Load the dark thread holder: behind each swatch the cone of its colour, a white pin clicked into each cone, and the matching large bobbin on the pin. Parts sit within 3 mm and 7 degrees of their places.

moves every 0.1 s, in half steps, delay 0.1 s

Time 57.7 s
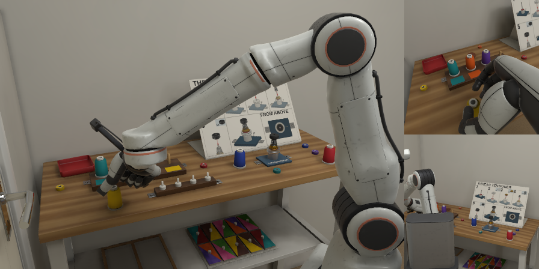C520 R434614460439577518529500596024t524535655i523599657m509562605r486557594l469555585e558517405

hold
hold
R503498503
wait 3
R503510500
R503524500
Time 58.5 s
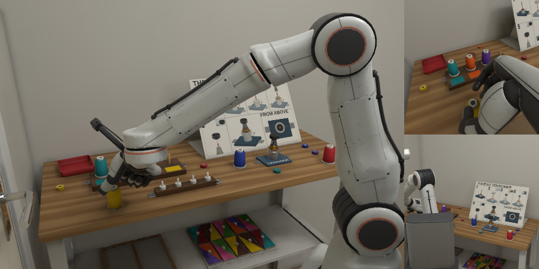C520 R434615461439577518529500596024t524535655i523599657m509562605r486557594l469555585e557517405

R503534500
R501534499
R501526501
R501514501
R503506500
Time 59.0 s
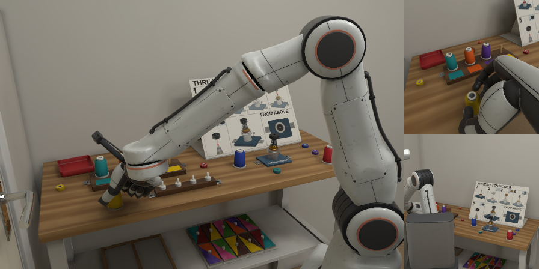C520 R434623461439577518529500596024t524535655i523599657m509562605r486557594l469555585e553519406

hold
hold
Rt500503500i501497500
Rt500505500i501495500
Rt500505500i501495500
Ri500495500
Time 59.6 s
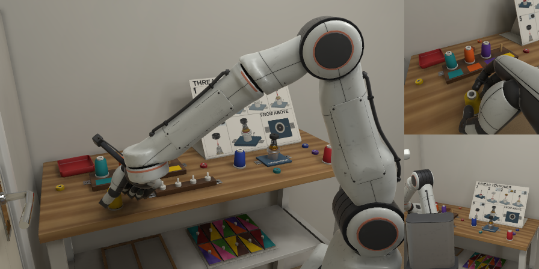C520 R434624460439577518529500596019t524538655i524595657m509562605r486557594l469555585e553519406

Rt500500499i500497499
Rt500506497i501491496m500500497r500500497l501501497
Rt501514494i503486493m500499495r500500496l501501496
Rt502515494i503486493r500500496
R503496500t502515495i503485494m500500495r500500496l501501496
R504486502i502486495m500500496r500500496
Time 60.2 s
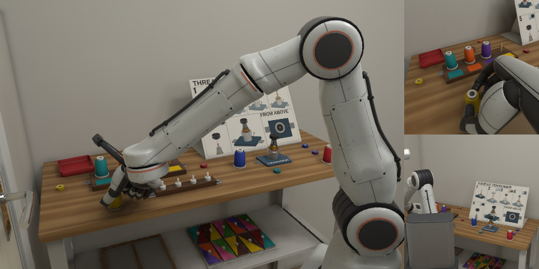C520 R434623460439577518529500596015t524540653i525592656m509562600r486557589l470556580e553519406

R503470503t501513496m500500496r500500496l501501497
R505454509500502500500i502487495m500500496r499501496l500501497
R509444513500506500500t501511496i502488495m500500496r499501496l500501497
R515442525500508500500t501510497i502489496m500500496r499501496l500501497
R523448536500510500500i501490496m500501496r500501496l500501497
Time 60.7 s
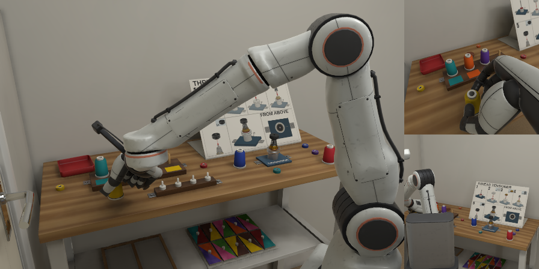C520 R436612464440577521532500595015t524540654i525592656m509562593r486558583l470558575e559517405

R530454549500510500500t501509497
R535462561500512500500i501491496m500502498r500502498l500501498
R540470572500516500500
R544480579500518500500t501508497m500501499r499502499
R548486586500520500500
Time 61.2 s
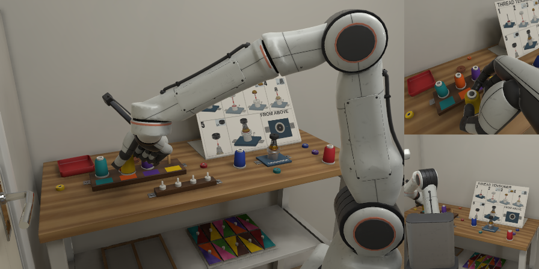C520 R446603482443578527544500590017t524540654i524592656m509564589r486560580l469560572e564516407

R550492588501522501500
R551498589503522500500i501492497
R549500591501520499500
R549504591501518499500
R550508588503518500500
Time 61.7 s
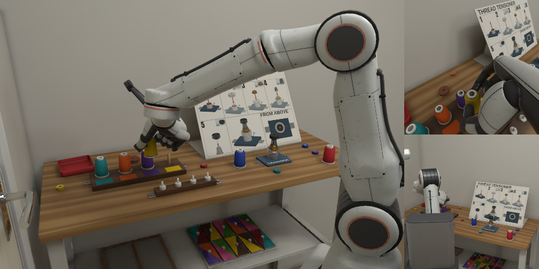C520 R457602505448578536558501582017t525540654i524592656m509564589r485561580l469560572e562517412

R544512579503516500500
R535518563503510500500
R523522539
R512524516500504500500
R504514502
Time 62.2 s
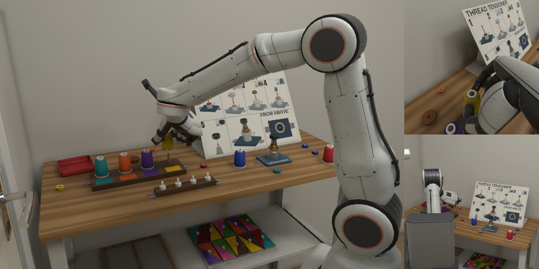C520 R467608522452578541565501576017t525540654i524592656m509564589r485561580l469560572e559518417

hold
hold
hold
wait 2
R500500500
R500502500
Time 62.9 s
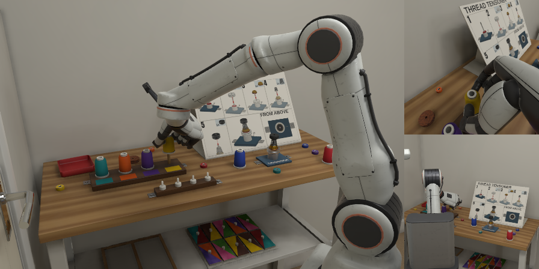C520 R467608522452578541566500575017t525540654i524592656m509564589r485561580l469560572e558518417

R500504500
R501504499
R501508499
R501512499
R501520499
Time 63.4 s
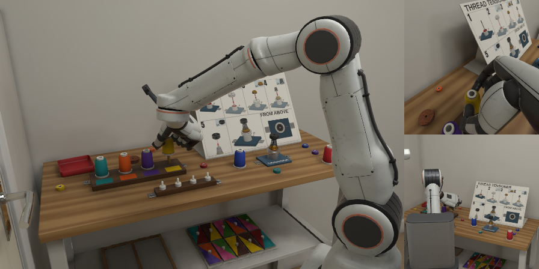C520 R466610522452578541566500575017t525540654i524592656m509564589r485561580l469560572e557519418

R503526500
R501528499
R501526499
R501520499
R503514500
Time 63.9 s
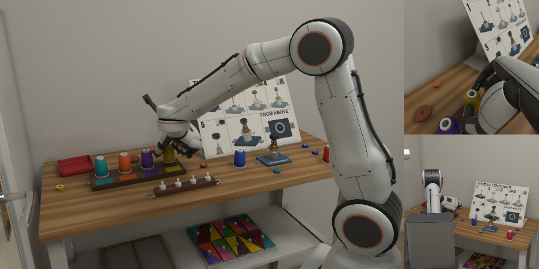C520 R466618522452578541566500575017t524540654i524592656m509564589r485561580l469560572e554520419

hold
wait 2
Rt500507498i501493498
Rt500502499i500498499
R501500499t500499500i500501500
Rt500499500i500501500
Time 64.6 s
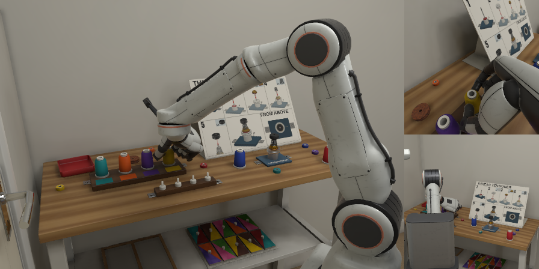C520 R466619522452578541566500575020t524537654i524594656m509564589r485561580l469560572e554520420

Rt500498500i500502500
Rt500498500i500502500
Rt500497500i500503499
Rt500498500i500502500
Rt500499500m500498507r500500504l501498505
Rm500499508r501498505l500498504
R503494500m500500508r501497510l500497508
R503480500i499501500m500500508r501499506l500499505
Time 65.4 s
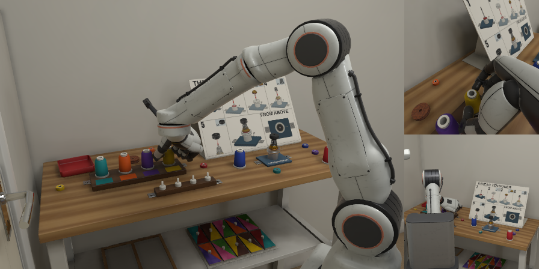C520 R466619522452578541566500575023t524535654i524597656m509563597r486558586l469557577e554520420

R503464497m500499507r499500505l500501504
R510456490m500499506r499500503l501500502
R520458481500498500500r500499504l501500502
R542468463497498497500
R561478445496496496500t500503500i501497500l501499503
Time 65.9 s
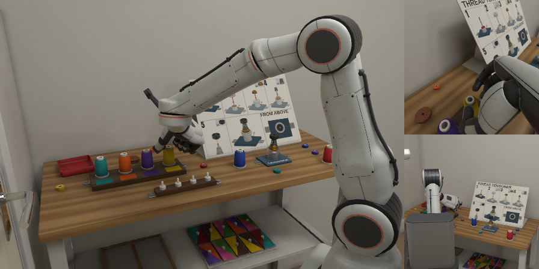C520 R469610519452578541565500576023t524535654i524598656m509562605r486558592l469557582e562517414

R573488434495496494500t500506500i501495500
R576496432495496491500
R576506432493494490500i500495500
R571514436492494491500i500495500
R561526445493496493500
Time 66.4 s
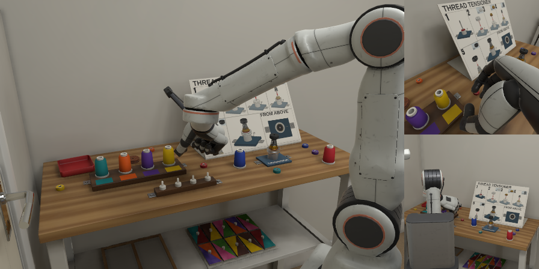C520 R489609501456582535562499579014t524541654i525592656m509562605r486557593l470556585e583514401

R548536458495498494500t500502500
R535550470495498494500t500503500
R523556481496498496500t500499500i500498499
R512552489497498497500t500502499i501495498m500500498r499500498l500500498
R504536496t500499500i500499500m500500501r499500500l500499500
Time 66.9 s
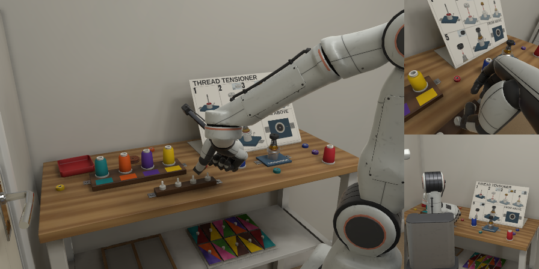C520 R500622492458585531560500580011t524543654i525587656m509562604r486557593l470556584e586514399

R501520499t500503500i500498500m500500499r500500499l500500499
Rt500501501i499503501m499500502r500500501l500500501
Rr500500501
hold
R501500501
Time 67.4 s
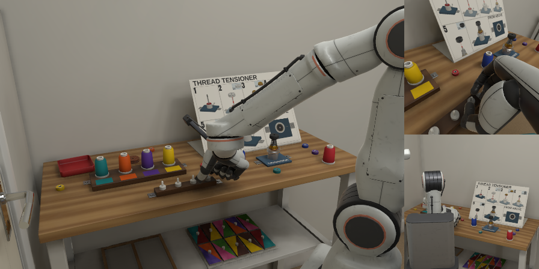C520 R500625491458586531560500580010t524544655i525589656m509562606r486557594l469556585e585514400

R501506501
R501512501l501500500
R501514501
R500510500
R500504500
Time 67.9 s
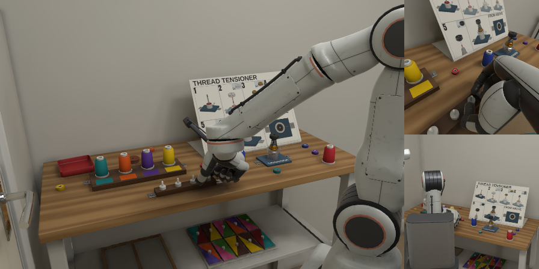C520 R500628492459586531560500580010t524544655i525589656m509562606r486557594l470556585e583514401

hold
Rt500503500i500497500
Rt500505500i501495500
hold
Rt500503500i501495500
Rt500498500i500498500
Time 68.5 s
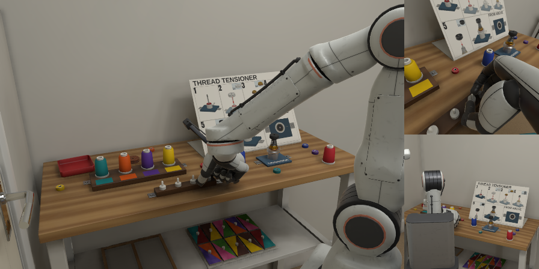C520 R500628492459586531560500580003t525548655i526585657m508561606r486557594l470556585e583514401

Rt500503498i500495498m500500498r500500498l500500498
Rt501509495i501490494m501500495r500500496l500500496
Rr500500496l501501496
Rt501508497i501493497m500500495r500500496l501501496
R500488500m500500495r500500496l501501496
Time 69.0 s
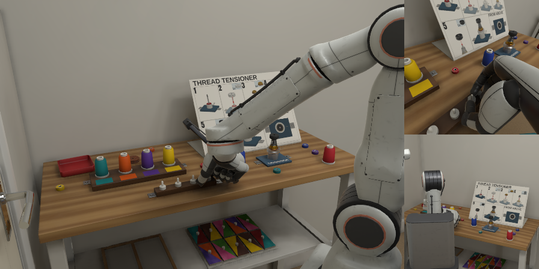C520 R500628492459586531560500580002t525548654i526583656m509562601r486557590l470556581e583514401

R500472500r500501496
R497454500500498500500m500500496r500501496l500501497
R493444501m500500496r500501496l500501497
R481438504500496500500i502492496m500500496r500501496l500501497
R472442505499494499500m500500496r500501496l500501497
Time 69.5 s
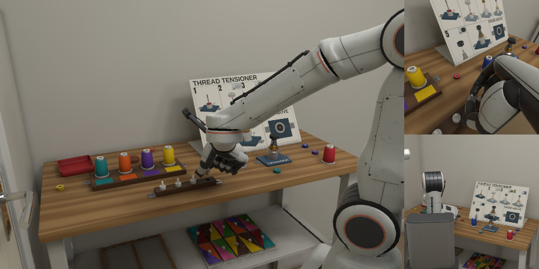C520 R498615492458586530558500581002t525549654i526583656m509562593r486558583l469558575e588514398

R459448506500492500500i501493497m500501497r499501497l500501497
R449456507500492500500r499502498l500501498
R437462509499490501500m500502498
R428468510499488501500t501509496i502492496r500502499
R416474510501486501500t501511495i502490495
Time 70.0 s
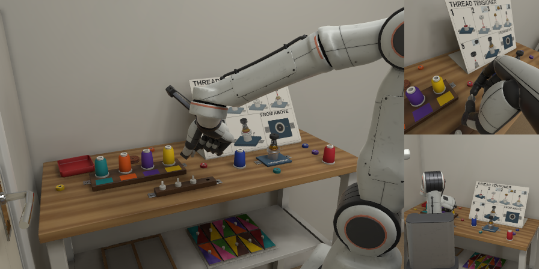C520 R482604494456586526551500586003t525549654i526583656m509564589r486560580l469559572e583514401

R409480511501486501500t501512495i502489494
R403486514501486501500t501514494i502487493
R399492515500484503500t502515493i503486492
R399498512500484503500t502516492i503485492
R401498514501484501500
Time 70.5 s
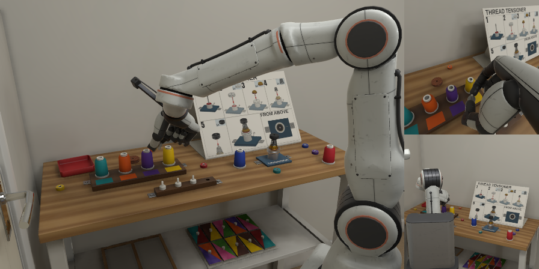C520 R457601496454586520540500592003t525549654i526583656m509564589r486561579l469559572e565516410

R398498514501484501500
R401500514501486504500t502515493
R399502512501486504500
R402506512501488504500
R413510510500492503500
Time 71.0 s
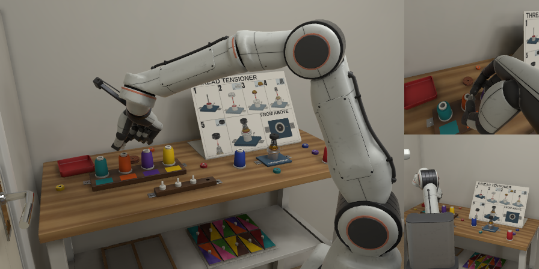C520 R426602499452586513527500596003t525549655i526583656m509564589r486561579l469559572e545523418

R430516508500494503500
R459518506501496504500
R486518502
R499510501i502486493
Rt501513494i502488494
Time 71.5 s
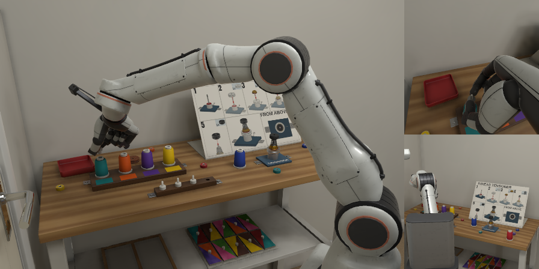C520 R415607500451586512524500597003t525549655i526583656m509564589r486561579l469559572e537528421

Rt501508496i502492496r499501499
Rt500506497i501494497
hold
R503500500
R504502499t500507497i501493497
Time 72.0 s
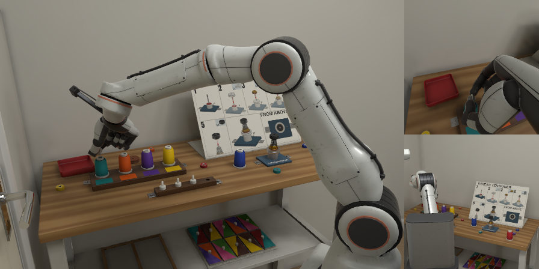C520 R415608500450586512524500597003t525549654i525583657m509564589r485561579l469559572e537528421

R504508499
R503512500t501508497
R503512500i501493496
R503508500
R503510500i502492496
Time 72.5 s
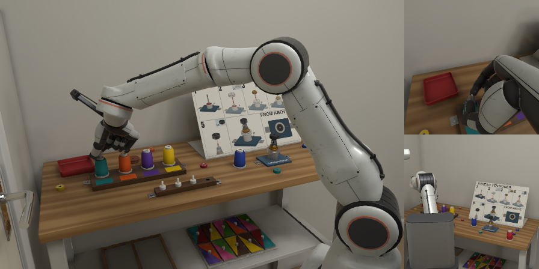C520 R415610500450586512524500597003t525549654i525583656m509564589r485561579l469559572e536529421

R503512500t501510495i502490495
R504516502t501512494i502489494
R504520502t501514494i502487494
R503522500t501516493i503486493
R503524500t501518492i503485492
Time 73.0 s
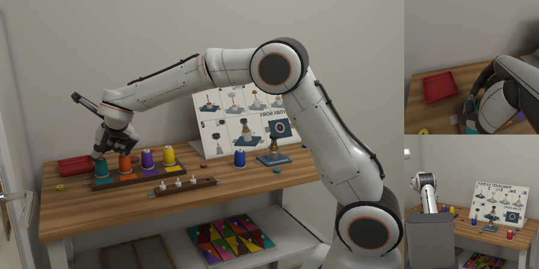C520 R416612500450585512524500597004t526548654i526582656m509564589r485561579l469559572e536529421

hold
hold
R503506500
R503496500
R503486500
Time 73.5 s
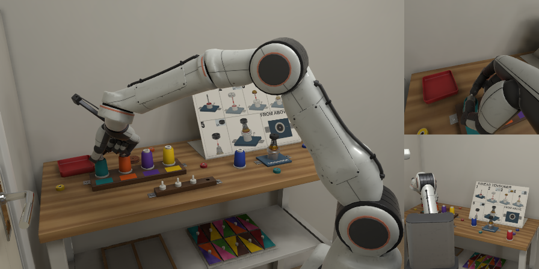C520 R416612500450586512524500597003t526548654i526582656m509564589r485561579l469559572e536529421

R503480500
R503482500t500514494i502488494
Rt499509496i501492496m500501499r500501499l500501499
Rt499508496i501493497
Rl501500500
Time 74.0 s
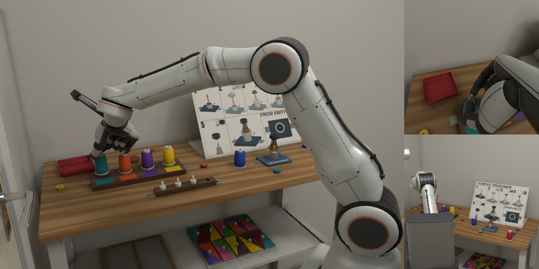C520 R416610500450586512524500597004t525549654i525583656m509565588r485562579l468560571e537529421

Rt501508497m500499500
hold
hold
hold
R503506500
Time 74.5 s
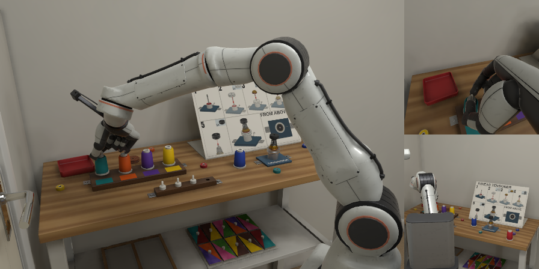C520 R416610500450586512524500597003t524549655i525583657m509564588r485562578l469560571e537528421

R503514500t501506497i501494497r500500501
Rt500502499i500498499r500499500
Rt500499500i500501500r500500499l500501500
R503498500t500498500i500502500r500500499l500500499
Rt500498500i500502500l500499500
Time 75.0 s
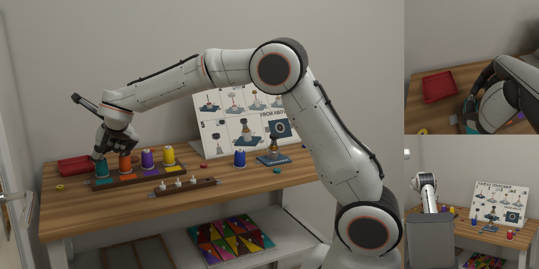C520 R416612500450586512524500597005t524548655i525584657m509564588r486561578l468560571e536529421

Rt500497500i500502500l500499500
Ri500502500
Rt500499500i500502500m500499505r500499502l501498503
R503496500t500499500i499503500m500497510r500497508l502497507
R503480500m500497511r500498506l501498505
R504464499m500499510r500500507l501498508
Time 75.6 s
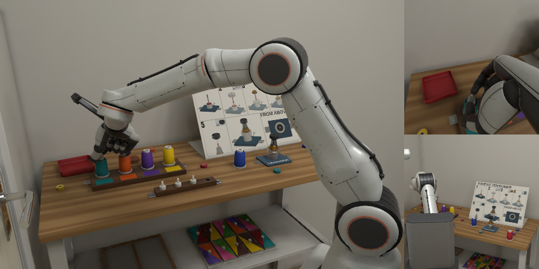C520 R416611500450586512524500597009t524545654i525589657m509561597r486559585l469557577e536529421

R516458496m500501507r500499507
R533466494500502500500m500500503r500498507l501499505
R558474489500506500500m499501503
R584480484501510501500r500500502l501500502
R600488481501512501500r500500502
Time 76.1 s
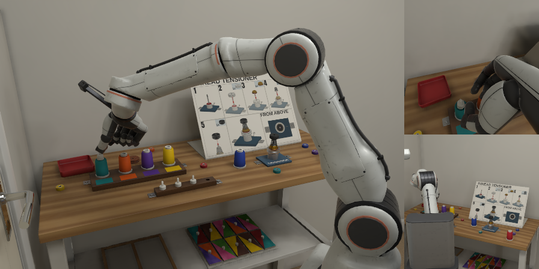C520 R427603498450585515528500596010t524544654i525589657m509561605r486557593l470555583e547522417

R607494479501514501500r500500501
R607498479500516500500
R607500479500518500500
R605502478500520500500
R603506478500520500500
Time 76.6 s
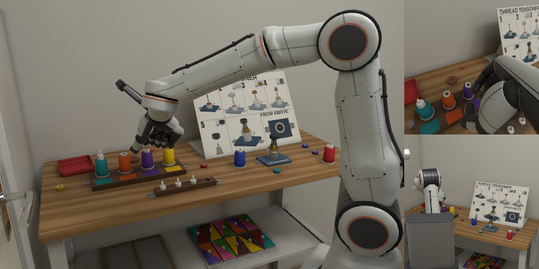C520 R459602492451583524544500590010t524544654i525590657m509562605r486557594l470555584e568515408

R600512481500518500500
R598520482500518500500
R585528483500516500500
R571534485500514500500
R558540489500510500500
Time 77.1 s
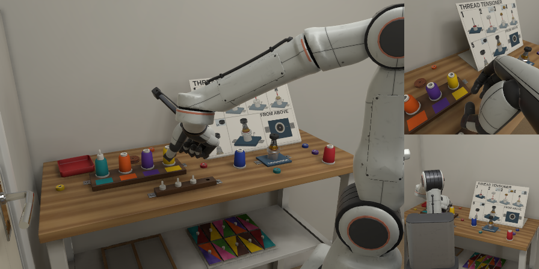C520 R480607489452582531555500584010t524544654i525590657m509562605r486557594l470555584e583514401

R550550492500510500500
R533556494500508500500
R523560495499508499500
R511552498
R504536499
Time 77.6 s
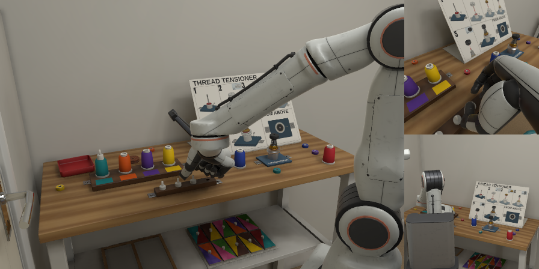C520 R488622487454582534560500580010t524544654i525590657m509562605r486557594l470555584e580514402

R503520500
R503504500500500500500
hold
hold
R500508500
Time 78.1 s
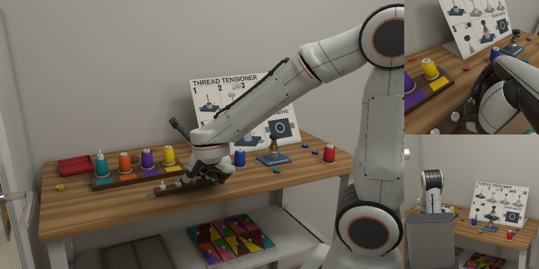C520 R489624487454582534560500580010t524544654i525590657m509562605r486557594l470555584e579514403

R499516501
R500516500
R500510500
hold
Ri500499500
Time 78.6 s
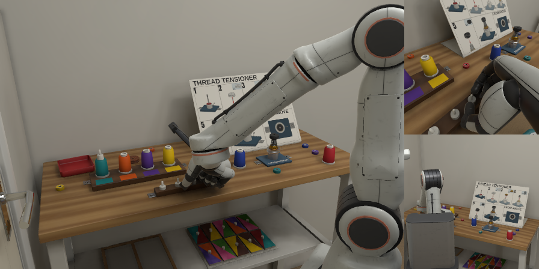C520 R488628487454582534560500580010t524544654i525589657m509562605r486557594l470555584e576514404

Rt500503500i500497500
Rt500505500i501495500
Ri501495500
Rt500503500i501495500
Rt500502500i500495500
Rt500500499i500497498
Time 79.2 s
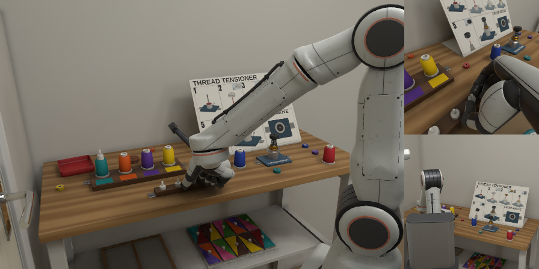C520 R488628487454582534560500580003t525549655i526584657m508562605r486557594l470555584e576514404

Rt501507496i501491495m500500496r500500496l500501497
R501502501t502513493i503487492l501501496
R503498500t501509496i502491496m500500495r500500496
R503486500t500506497i501494497m500500495r500500496l501501496
R500472500r500500496
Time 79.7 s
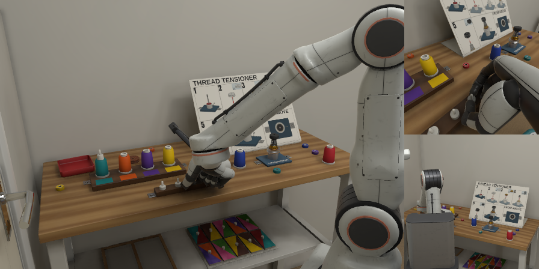C520 R489627487454582534560500580002t525549654i526583656m509562599r486557589l470556580e577514404

R497452503m501500496r500501496l501501497
R494440503t501508497i501493497m501500496r500501496l500501497
R486436505
R476436509t501509497i501491496m500500496r499501496l500501497
R464442514t501511496i501489495m500501496l500501497
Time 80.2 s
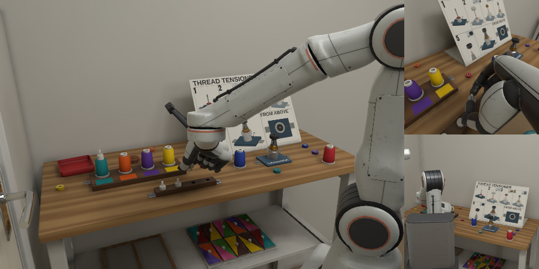C520 R485611488455582534560500580002t525549654i526583656m510562593r486558583l470558575e583514401

R456452517500498500500t501513495i502487494r499501497
R444462522t502514493i503486493m500502498r500502498l500501499
R436470525t502516493i503485492m500501498
R427478530501498501500r500502499
R418484533t502515493
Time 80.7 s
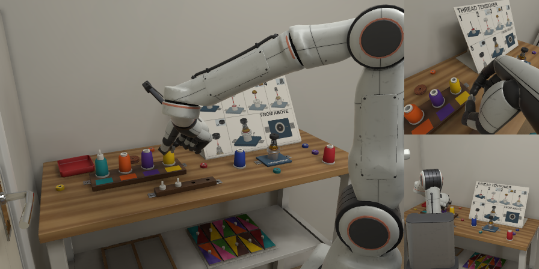C520 R469602494455582534560500580003t525549655i526583657m510564589r486560580l469559573e571515406

R411492534
R407498535501498501500
R405502537t502514493i503486493
R405506537
R418512530i502487493
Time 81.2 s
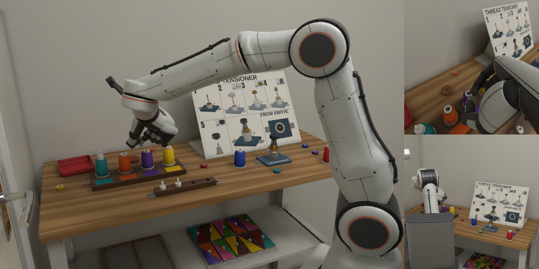C520 R440602505455583533559500581003t525549654i527583657m510564589r486561580l469559573e548522416

R433516525
R460520516
R484522507
R499514501
Rt501512494i502489494
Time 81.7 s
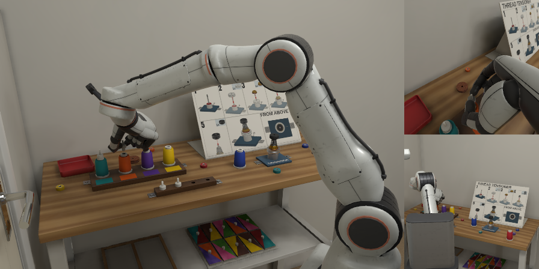C520 R433607508454582534559500581003t525549655i525583657m510564589r486561580l469559573e538527420

Rt500508496i501493496r499501499l500500499
Rt500506497i501494497
hold
R503500500l501500500
R504504499t501507497i501493497
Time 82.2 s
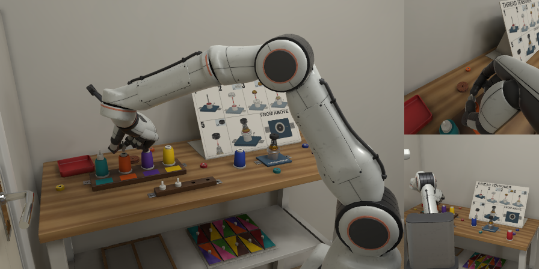C520 R433608508454582534559500581003t524549654i525583657m510564589r485561579l468560572e538527420

R504510499
R503512500i501493496
R501512499
R501510499
R503510500t501510496i502491496
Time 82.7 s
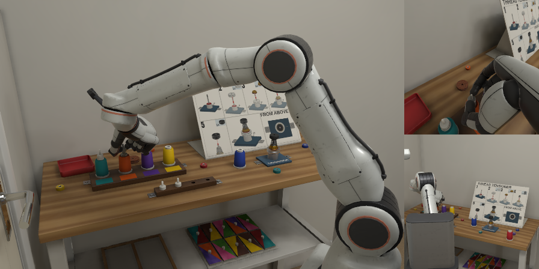C520 R433610507454582534559500581003t525549654i526583656m510564589r485561579l469560572e538527420

R503514500t501512495i502489495
R503518500t501513494i502488494
R503522500t501515493i503486493
R503524500t501517492i503485492
R501524501t500518492i503484492
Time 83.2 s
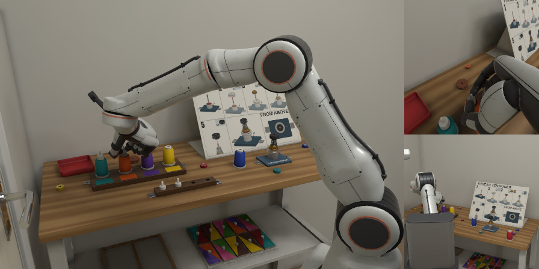C520 R433612507453582534559500581003t526549654i527583656m510564589r485561579l469560572e537528420

R501520501
R503518500
R501510501
R501498501499500499500
R503490500
R503484500
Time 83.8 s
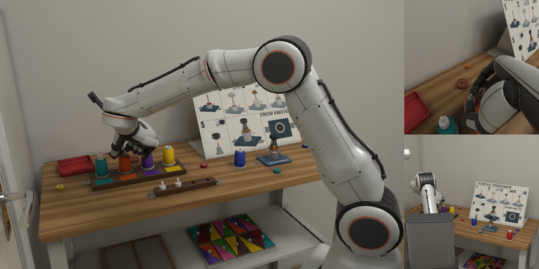C520 R433612507454582533558500581003t524549654i526583657m510564589r485561579l469560572e538528420

R503484500t502513494i502486492
Rt502508496i501490495m500501499r500501499
Rt502507497i501492496r500500499
hold
Rm500500501
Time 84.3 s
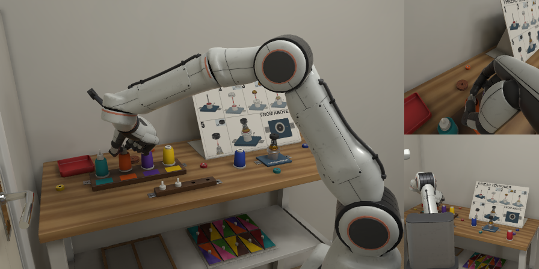C520 R433610508454582533558500581004t525549655i525583657m509565588r485562579l469560572e538527420

hold
R503502500
R503510500
R503514500t501504498i501495498r500500501
Rt500501500i500499500r500500499l500500501
